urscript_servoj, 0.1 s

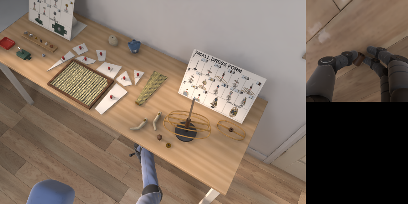R joints 25 7 -29 42 -34 -56 29, 735 -142 23, 0 0 -100, 91 42 0, 16, tips 0 -9 176, 15 33 178, -15 26 179. Torso joints 456. Base. Camera 28 -328 2087, 52 6 -85, 11 -99 0
servoj([0.4361, 0.1293, -0.5149, 0.7360, -0.5923, -0.9814, 0.5131])
rq_move(228)
set_thumb([0.000, -0.009, 0.176])
set_index([0.015, 0.033, 0.178])
set_middle([-0.015, 0.026, 0.179])
set_torso([0.456])
set_base([0.000, 0.000, 0.0000])

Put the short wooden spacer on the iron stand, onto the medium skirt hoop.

servoj([0.4381, 0.1280, -0.5146, 0.7306, -0.5921, -0.9793, 0.5112])
rq_move(254)
set_thumb([0.000, 0.010, 0.166])
set_index([0.015, 0.034, 0.178])
set_middle([-0.015, 0.004, 0.172])
set_base([0.000, 0.000, 0.0003])
